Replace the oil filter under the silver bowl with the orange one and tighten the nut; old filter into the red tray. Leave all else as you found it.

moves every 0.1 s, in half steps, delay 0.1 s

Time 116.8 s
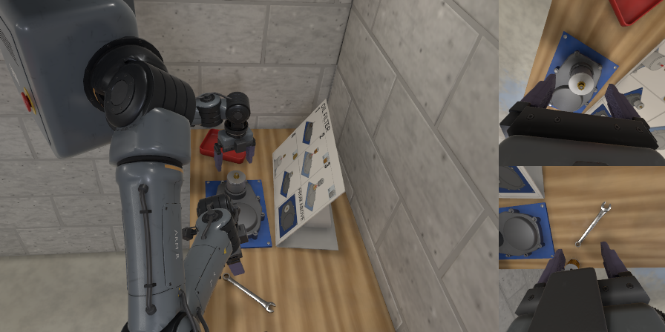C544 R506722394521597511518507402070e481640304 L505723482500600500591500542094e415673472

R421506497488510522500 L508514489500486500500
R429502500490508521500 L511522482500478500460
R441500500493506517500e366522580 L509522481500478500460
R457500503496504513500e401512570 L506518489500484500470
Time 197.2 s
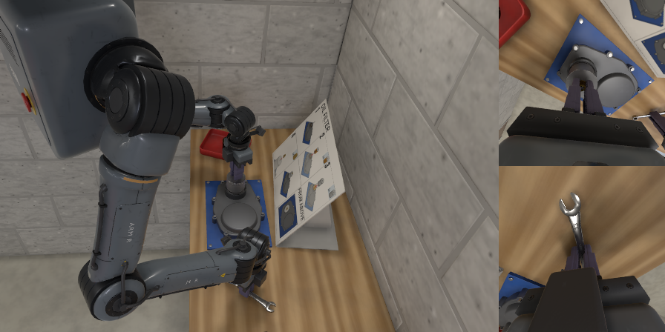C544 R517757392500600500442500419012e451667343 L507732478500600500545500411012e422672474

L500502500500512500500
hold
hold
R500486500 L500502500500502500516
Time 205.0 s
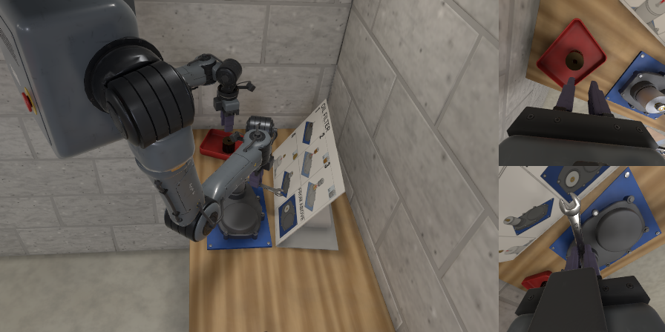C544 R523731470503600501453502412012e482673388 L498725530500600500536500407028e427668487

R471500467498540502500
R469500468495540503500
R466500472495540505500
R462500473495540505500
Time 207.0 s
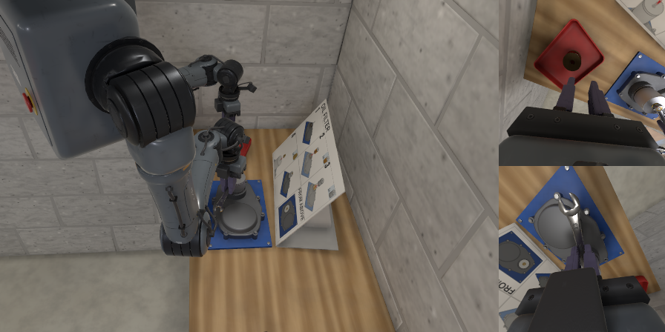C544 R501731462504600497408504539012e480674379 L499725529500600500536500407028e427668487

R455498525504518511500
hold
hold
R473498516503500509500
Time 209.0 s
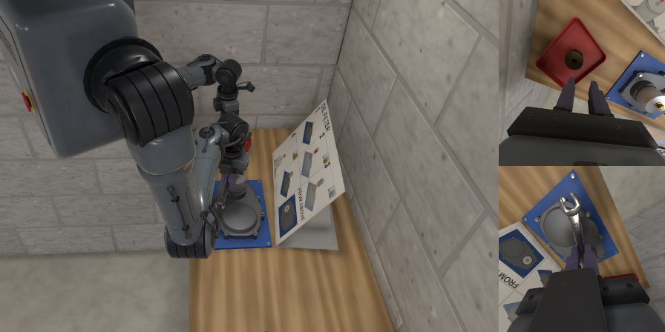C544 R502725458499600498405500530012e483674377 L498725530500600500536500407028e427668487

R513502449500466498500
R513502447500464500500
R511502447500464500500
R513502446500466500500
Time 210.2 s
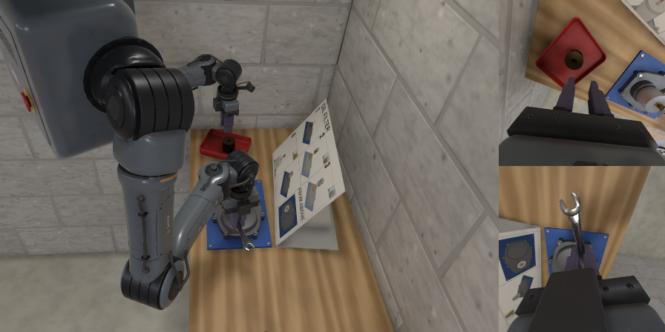C544 R509730426501600498408500460012e468672350 L498725530500600500536500407028e427668487

R517538426500466500500
R520544422500466500500
R520546420500466498500
R518546422500464498500
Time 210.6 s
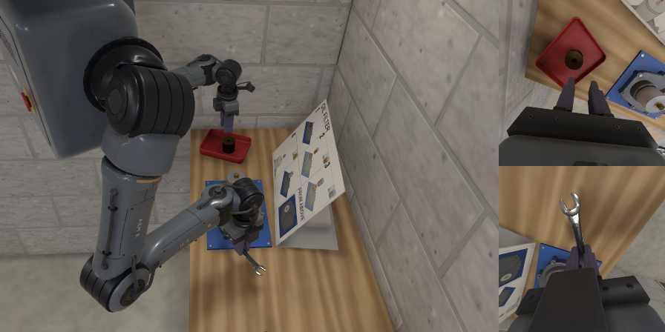C544 R513738409501600499422500438012e452669348 L497725530500600500536500407028e427668487

R517544428498466500500
R515538440498472500500
R511530459500480500500
R504524478500488500500
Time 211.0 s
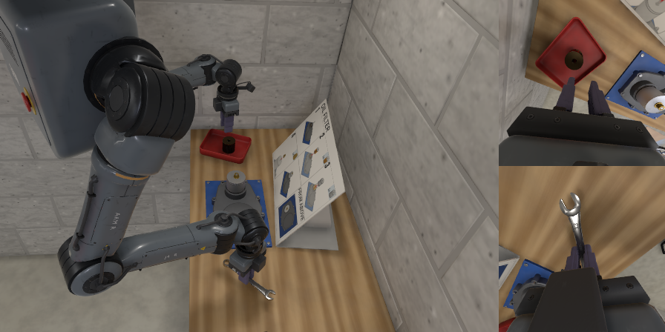C544 R516748394502600499439500421012e439667353 L498725530500600500536500407028e427668487

R502530488
R504540490
R503536496
R502524500500500500520
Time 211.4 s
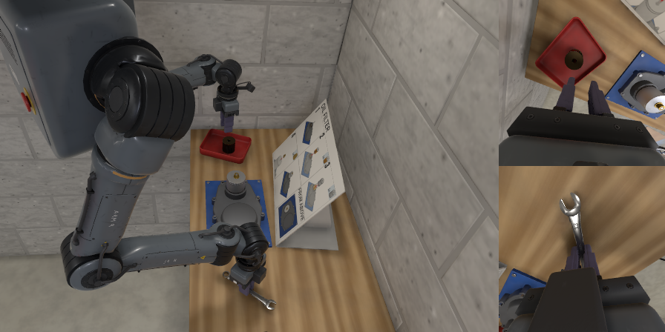C544 R517755391502600499441500419012e439667356 L497725530500600500536500407028e427668487

R500510500
R498502500
hold
R500500500
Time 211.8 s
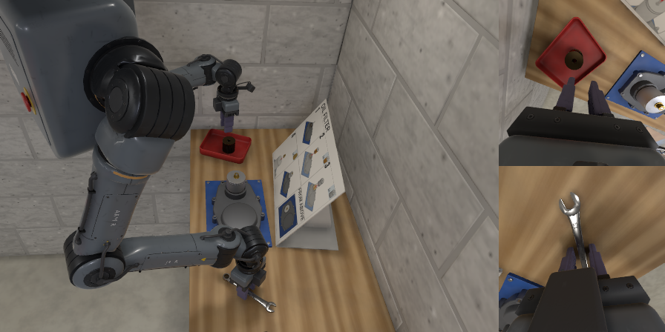C544 R517758392502600499441500419032e440668357 L497725530500600500536500407028e427668487

hold
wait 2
R500488500500500500513
R500474500
R500456500
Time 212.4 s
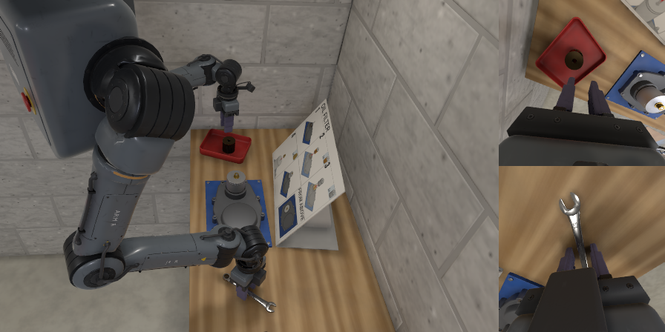C544 R517757392502600499441500419032e440667357 L498725530500600500536500407028e427668487

R500442500
R500438500
R500440500500500500500
R500454500
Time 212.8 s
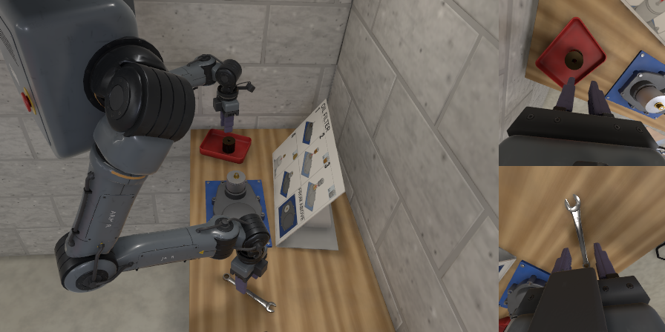C544 R516745392502600499441500419045e437666354 L498725530500600500536500407028e427668487

R500472500
R500488500
hold
hold
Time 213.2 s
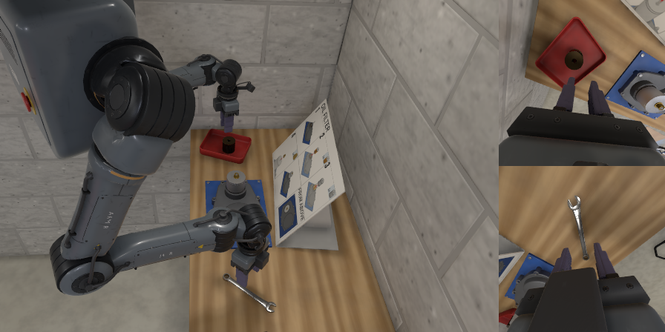C544 R517738392502600499442500419045e436665353 L498725530500600500536500407028e427668487

hold
hold
hold
hold
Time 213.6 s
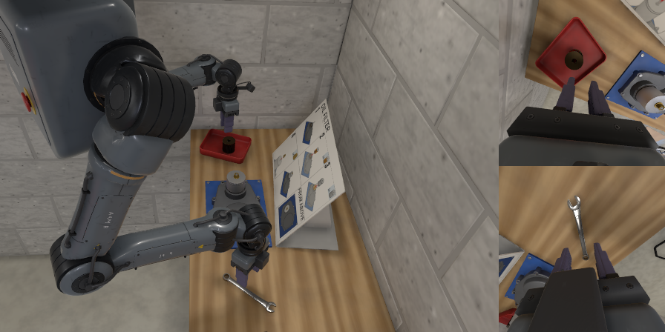C544 R517738392502600499442500419045e436665353 L498725530500600500536500407028e427668487

hold
hold
hold
hold
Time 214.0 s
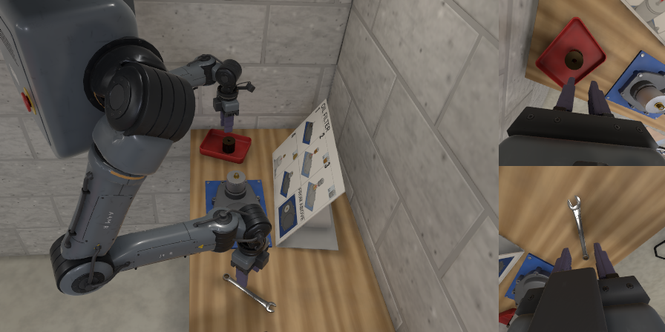C544 R517738392502600499442500419045e436665353 L498725530500600500536500407028e427668487

done
